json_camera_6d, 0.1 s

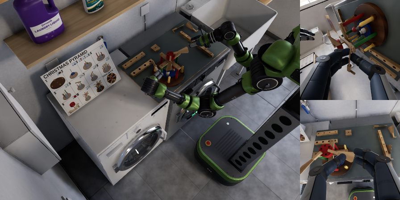R 246 -341 1436, -49 -9 87, 73 -58 36, 17, tips 0 -17 145, 12 16 146, -12 16 146. L 49 -153 1432, 42 -51 75, -62 44 65, 0, tips 0 7 145, 12 -7 147, -12 -7 146. Base. Camera 2198, 1 -51 -86
{"right": {"position": [0.246, -0.341, 1.436], "rotation": [-0.467, -0.813, -0.349, 0.734, -0.576, 0.359], "gripper": 0.017, "thumb": [0.000, -0.017, 0.145], "index": [0.012, 0.016, 0.146], "middle": [-0.012, 0.016, 0.146]}, "left": {"position": [0.049, -0.153, 1.432], "rotation": [0.661, 0.739, 0.130, -0.618, 0.439, 0.652], "gripper": 0.000, "thumb": [0.000, 0.007, 0.145], "index": [0.012, -0.007, 0.147], "middle": [-0.012, -0.007, 0.146]}, "base": [0.000, 0.000, 0.000]}

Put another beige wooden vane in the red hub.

{"right": {"position": [0.247, -0.341, 1.436], "rotation": [-0.467, -0.813, -0.349, 0.734, -0.576, 0.359], "gripper": 0.017, "thumb": [0.000, -0.017, 0.146], "index": [0.012, 0.016, 0.146], "middle": [-0.012, 0.017, 0.146]}, "left": {"position": [0.069, -0.203, 1.387], "rotation": [0.813, 0.553, 0.182, -0.421, 0.342, 0.840], "gripper": 0.000, "thumb": [0.000, -0.008, 0.137], "index": [0.012, 0.007, 0.141], "middle": [-0.012, 0.006, 0.141]}, "base": [0.000, 0.000, 0.000]}
